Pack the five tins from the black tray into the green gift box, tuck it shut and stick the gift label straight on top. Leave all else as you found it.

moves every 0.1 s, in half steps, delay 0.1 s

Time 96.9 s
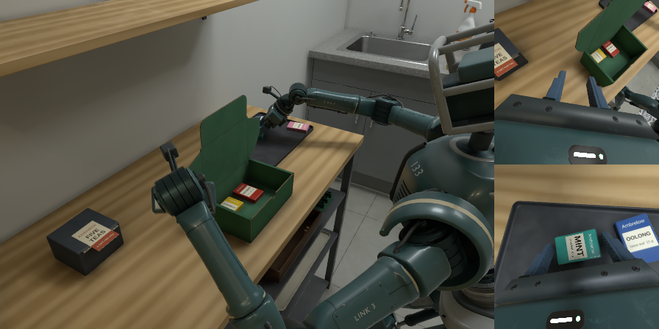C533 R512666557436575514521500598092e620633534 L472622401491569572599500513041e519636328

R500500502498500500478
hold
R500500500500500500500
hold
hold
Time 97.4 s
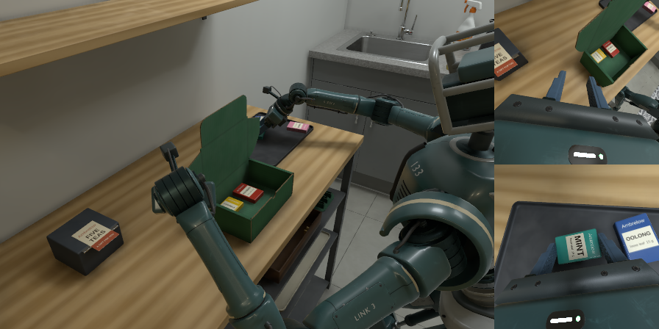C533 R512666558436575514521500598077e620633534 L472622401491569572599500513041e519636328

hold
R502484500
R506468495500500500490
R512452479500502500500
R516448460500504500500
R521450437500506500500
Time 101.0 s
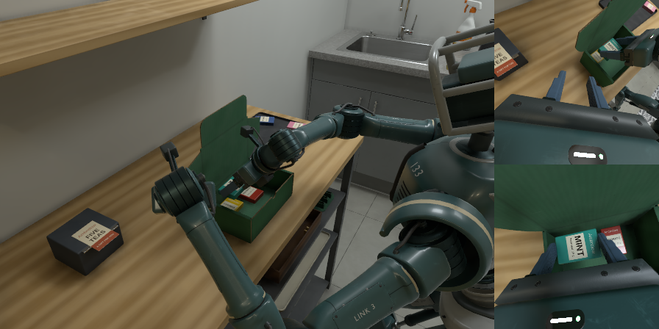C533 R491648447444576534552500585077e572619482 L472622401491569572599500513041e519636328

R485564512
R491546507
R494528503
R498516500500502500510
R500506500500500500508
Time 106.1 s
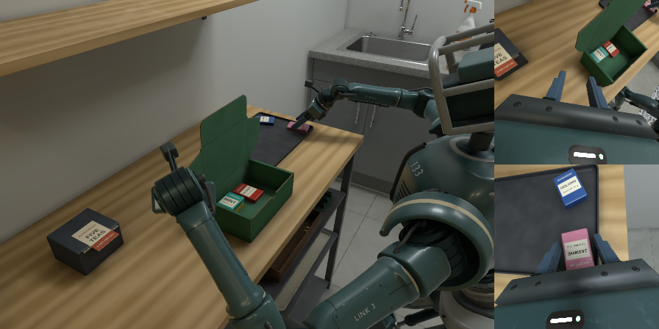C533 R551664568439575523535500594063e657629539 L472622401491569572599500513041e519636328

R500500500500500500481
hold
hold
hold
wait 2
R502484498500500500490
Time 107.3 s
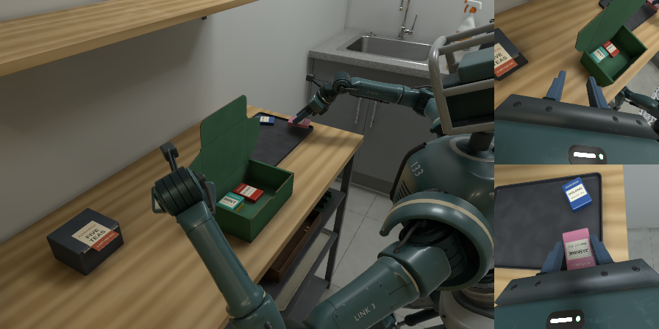C533 R549655562439575524536500593051e655627539 L472622401490569572599500513041e519636328

R461478402500506500500
R461478402500506500500
R461480402500506500500
R461478402500506500500
R463478402498506500500
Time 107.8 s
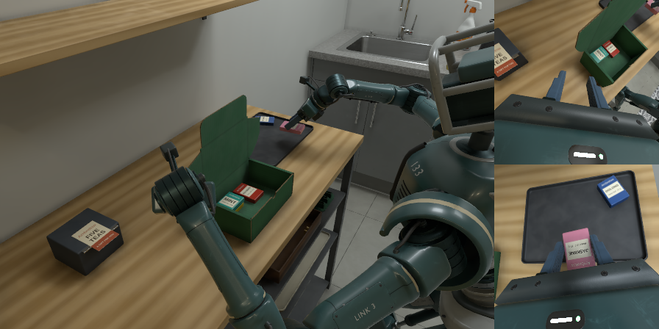C533 R538649536440575528541500591051e639625539 L472622401490569572599500513041e519636328

R463478402498506500500
R461478404500506500500
R461478402500506500500e408480472
R463482402500506500500e410476466
R465484401500504500500
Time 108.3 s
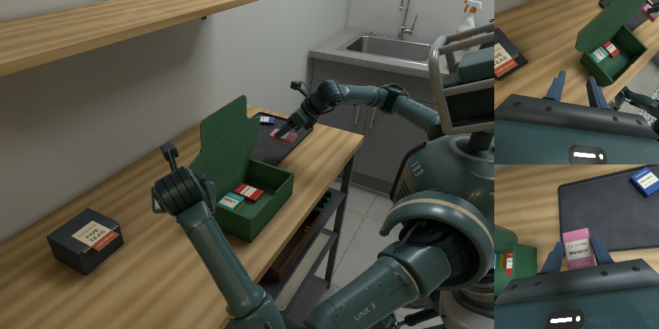C533 R528643509442575531547500588051e615621533 L472622401490569572599500513041e519636328

R464488399500504500500
R464492399500506500500
R460494400500506500500
R459498402
R453502405498502500500
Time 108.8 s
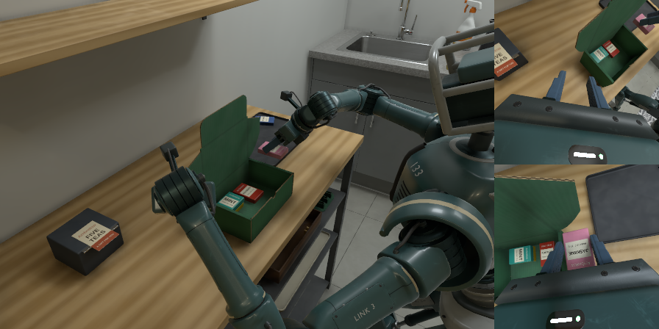C533 R517640482444575534551500586051e592617517 L472622401490569572599500513041e519636328

R448504411
R456504429500500500500
R468502449
R483500476
hold
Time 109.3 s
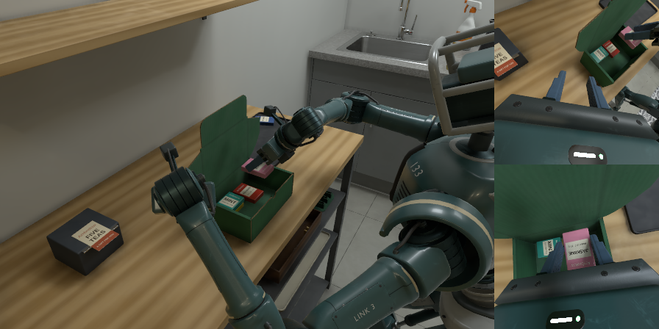C533 R506641463444575534552500585051e581616502 L472622401490569572599500513041e519636328

R500500500
hold
R498504500
R494518503
R489538505500502500500
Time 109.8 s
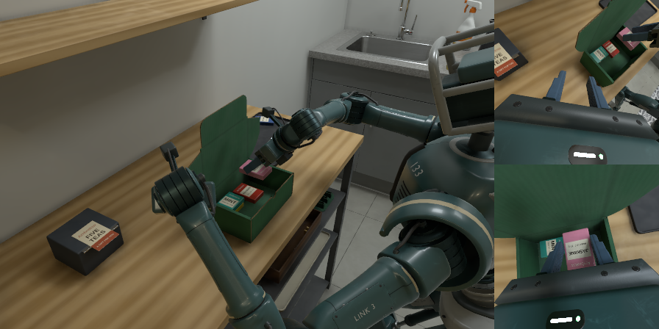C533 R505642464444575534552500585051e581617502 L472622401491569572599500513041e519636328

R483562510
R481574510
R485566508
R491548505
R494530503
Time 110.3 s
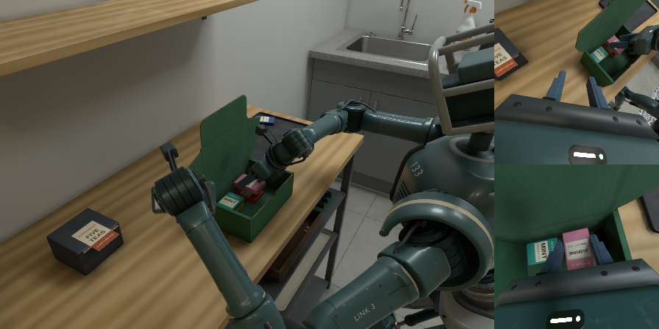C533 R501658466444575535553500585051e581625502 L472622401491569572599500513041e519636328

R498518500500500500510
R500508500500500500508
hold
hold
hold
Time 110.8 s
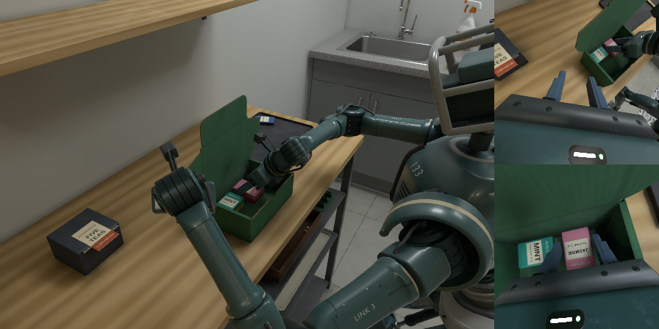C533 R501661466444575535553500585059e581626503 L472622401491569572599500513041e519636328

hold
R504478498
R509454495
R521432494
R536426500500500500506
R548446531
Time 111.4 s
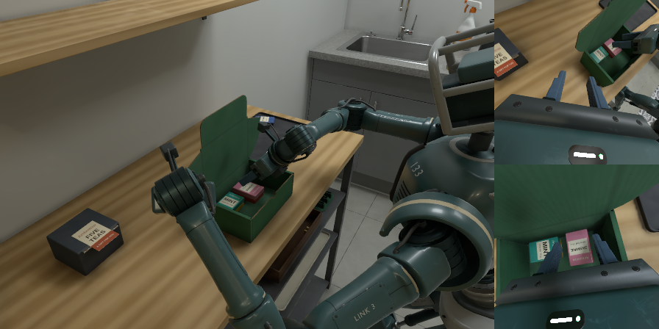C533 R505648465444575535553500585062e581620504 L472622401491569572599500513041e519636328

R554472564500498500506
R554490588
R551498595500496500500
R543502598502492502500
R536504601502490502500
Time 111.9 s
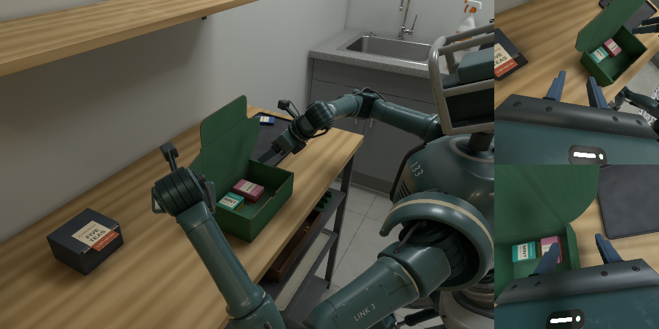C533 R519645487442575533549500587068e599621523 L472622401491569572599500513041e519636328

R528506604500488502500
R522506604500488502500
R514506607502488502500
R508508606502488504500e580506531
R506508608500488504500
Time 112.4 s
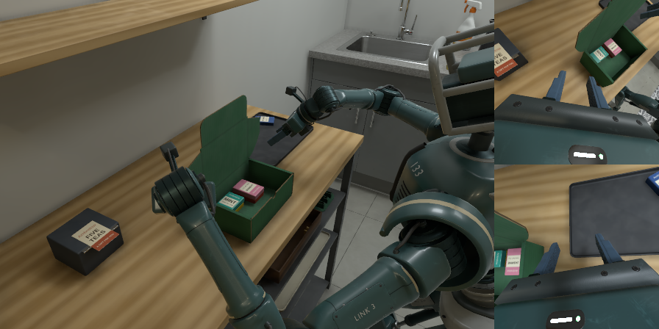C533 R525647518436573526538501593068e623624536 L472622401491569572599500513041e519636328

R504510608500488502500
R502510606502486502500
R500510607502486504500
R500512607500488504500
R496516605500488504500
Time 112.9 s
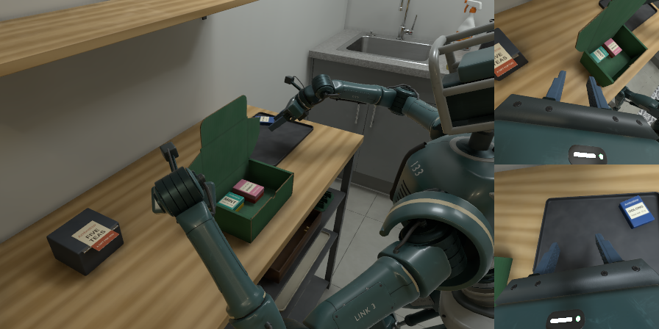C533 R526650544432571519528501596068e636626539 L472622401490569572599500513041e519636327

R494518603502488504500
R492518606502486504500
R492518606502486504500
R491518602502488504500
R495514583502490502500
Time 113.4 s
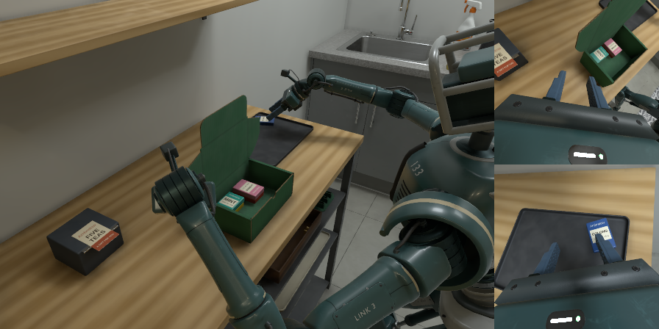C533 R525655573428569511516501599068e632629538 L472622401490569572599500513041e519636328

R497510559502494502500
R497504530
R499502508500498500500
R500500500
hold
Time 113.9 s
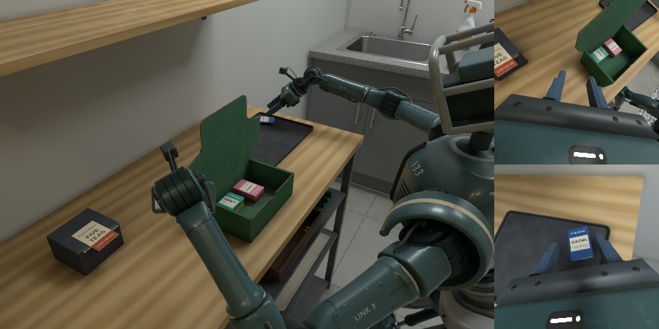C533 R524656581427568509512501599068e627629537 L472622401490569572599500513041e519636328

R498500500
R492506501
R484516502502500500497
R478526504
R474532505500500500500
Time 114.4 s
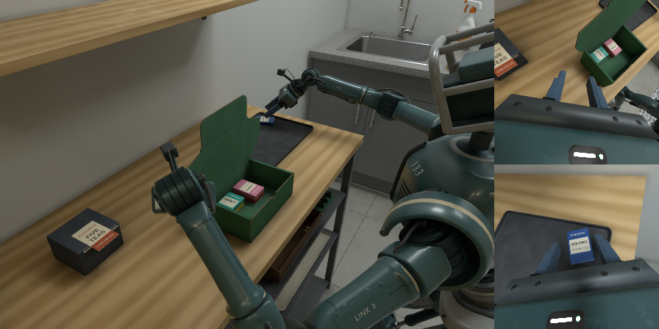C533 R521659581428568509512500599065e624630536 L472622401490569572599500513041e519636328

R480534504
R488530501
R496522500
R498514500
R498506500
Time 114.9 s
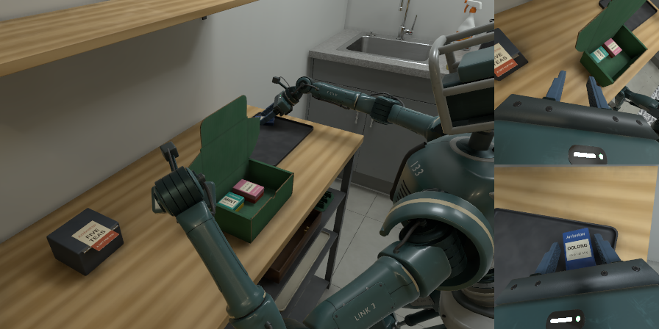C533 R519666582428568509512500599065e619632534 L472622401491569572599500513041e519636328

hold
R500500500
R502500502500500500479
hold
R500500500
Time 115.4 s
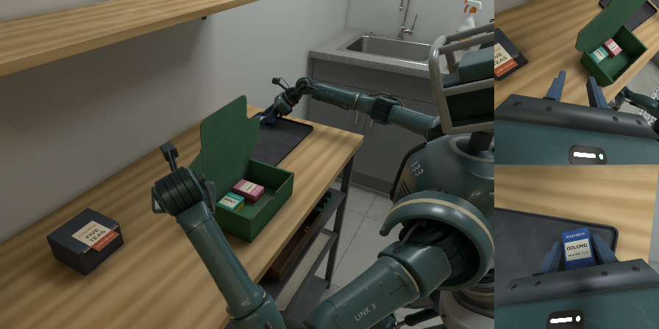C533 R518666582427568509512500599052e619633534 L472622401491569572599500513041e519636328

hold
hold
hold
R502484500500500500490
R506468495
R510454479500502500500
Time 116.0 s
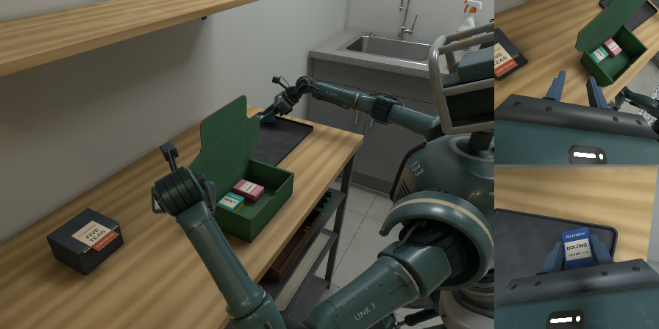C533 R519663581427568509512500599051e620631534 L472622401491569572599500513041e519636328

R513454456500506500500
R518460431500510500500
R520468411500510500500
R519472399500510500500
R517474397498512498500
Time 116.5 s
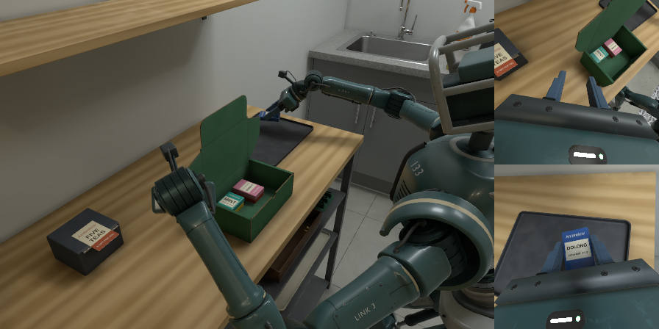C533 R523653562428568516520499598051e634628539 L472622401491569572599500513041e519636328

R517474397498512498500e517484504
R515476398500512500500e510484503
R511478398500512500500e496488500
R506484397498512500500e475490497
R500486395498512500500
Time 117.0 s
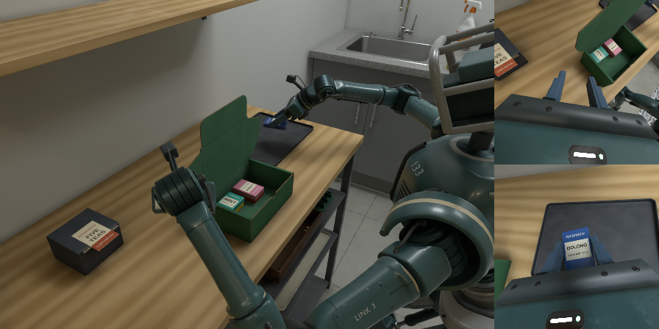C533 R526647535430568523532500595051e635625539 L472622401490569572599500513041e519636328

R496490396500512500500
R494490396500512500500
R494492394500512498500
R490492396498512500500
R484494397498512500500
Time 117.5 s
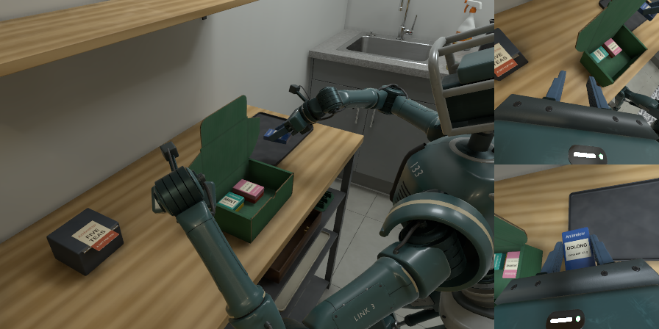C533 R524644506433568531542500591051e617623534 L472622401490569572599500513041e519636328

R478496398500512500500
R472496398500512500500
R467496401500510500500
R461498404500508498500
R453502407500506500500
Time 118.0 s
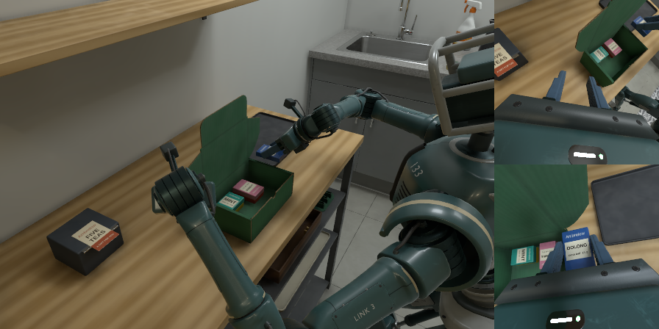C533 R516643479437568538551500586051e593621518 L472622401490569572599500513041e519636328

R450504411
R458504428
R468502449498500500500
R483500474
R495500493
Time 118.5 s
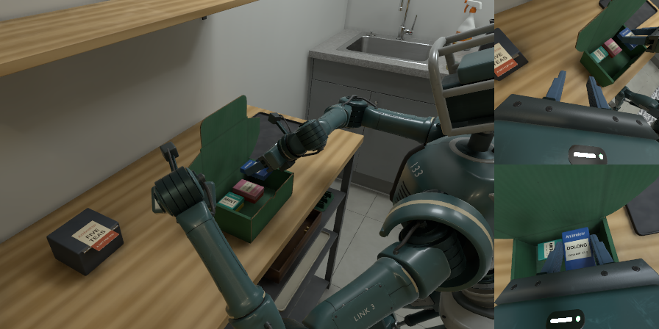C533 R506644463438568538553500585051e581619503 L472622401490569572599500513041e519636328

hold
hold
R494514505
R487532508
R481550512
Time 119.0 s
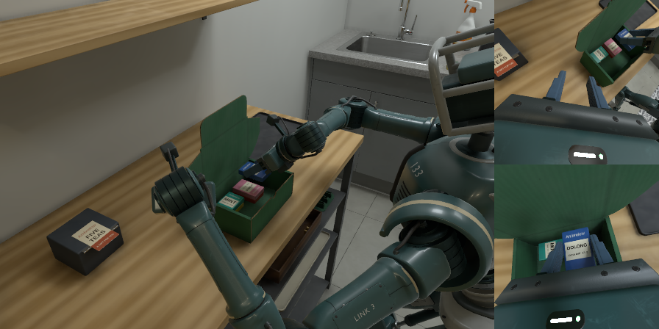C533 R504647464438568538552500585051e581621503 L472622401491569572599500513041e519637328

R479556512
R485550510
R491534505
R496522502
R498512500500500500510
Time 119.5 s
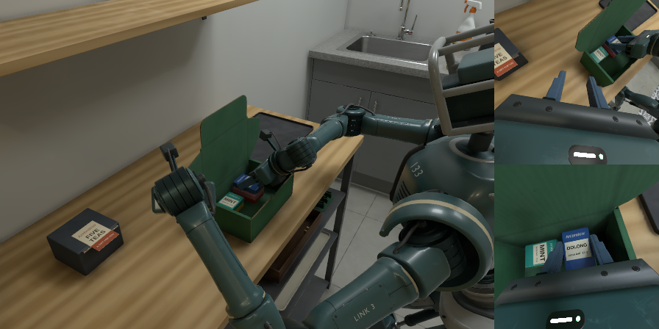C533 R501658466438568538552500585051e581627503 L472622401491569572599500513041e519636328

R500506500500500500508
hold
hold
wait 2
R508482497e500484502
R515462494
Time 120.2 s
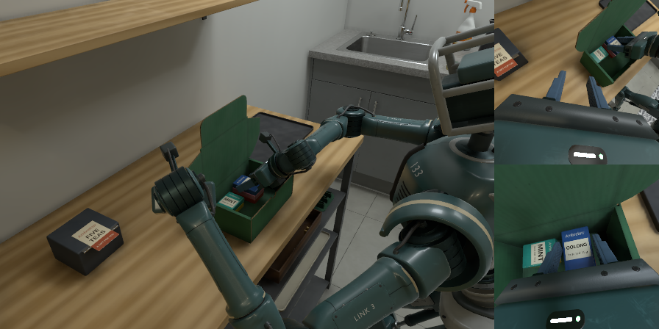C533 R501659466438568538552500585059e581626503 L472622401491569572599500513041e519636328

R522442496500496502500
R528434503500492502496
R533440528500484504500
R536454552501474506496
R538462570501466508500
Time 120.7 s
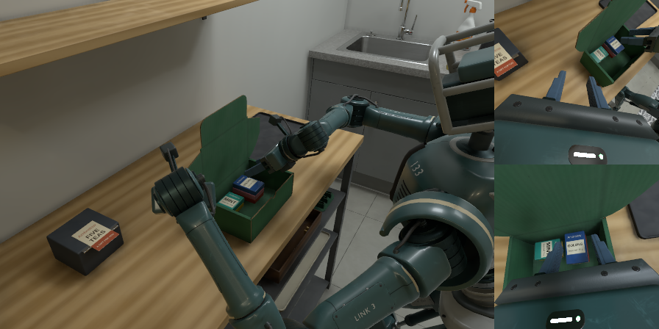C533 R508644469433567532544501590051e589620514 L472622400491569572599500513041e519636327

R539466576501464510496
R541470578501462510500
R541470578501462510496
R541468578501462510500e621506559
R539466576501464510497e618502545
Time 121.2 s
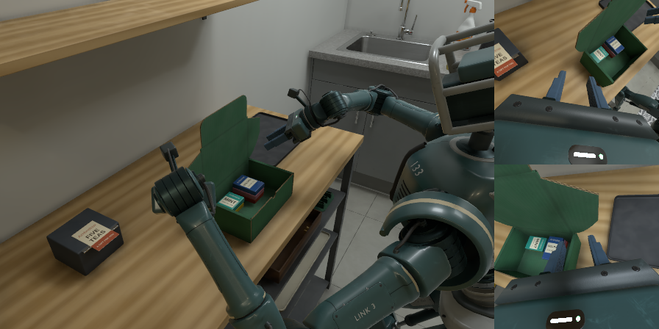C533 R520635489420560507511503599043e619622535 L472622401491569572599500513041e519636328

R535458575501464508500e602498531
R530448569501466508500e583494519
R523436564501468508500
R517428558501468508500
R510418553501470508500
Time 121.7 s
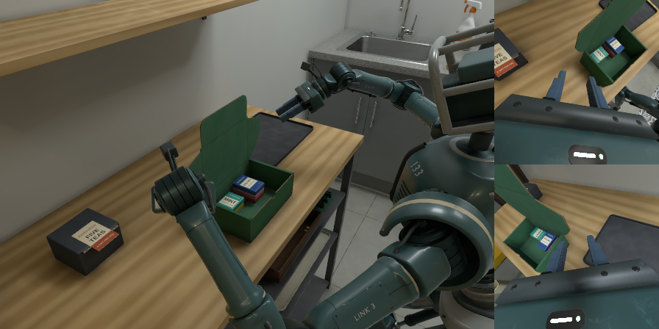C533 R528621508417553481480503598040e639621540 L472622401491569572599500513041e519636328

R506410550501472508500
R503402546501474506500
R501404542501476506500
R500420534501480506500
R501444526500486504500
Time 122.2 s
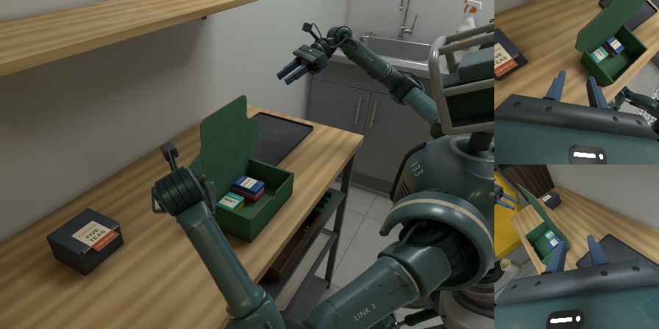C533 R529596521421548462457501590040e631614538 L472622401490569572599500513041e519636328

R500470514
R498490504500498500500
hold
hold
hold
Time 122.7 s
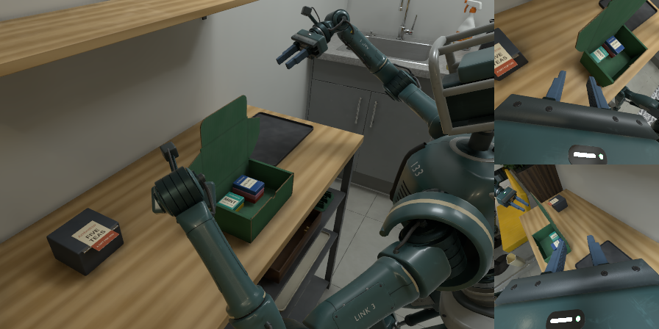C533 R529590524422547458453500588040e628612537 L472622401490569572599500513041e519636328

B500504502
B499511505
B497519509
B496525512
B496529515
B496532516
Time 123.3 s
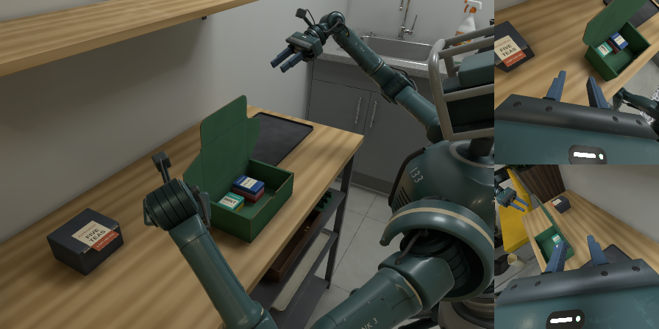C533 R522590513424547456450500587040e619612528 L469622388488569571599500516041e518636314

B496532516
B496530515
B496527513
B497522510
B498515507
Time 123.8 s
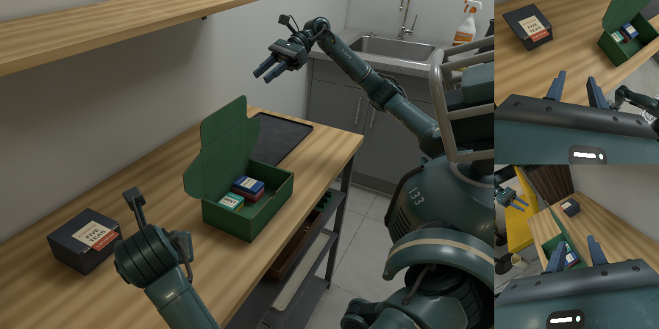C533 R509590492426547452445500584040e606612513 L463622365484569571598500521041e516636295

B499507504
hold
hold
hold
hold
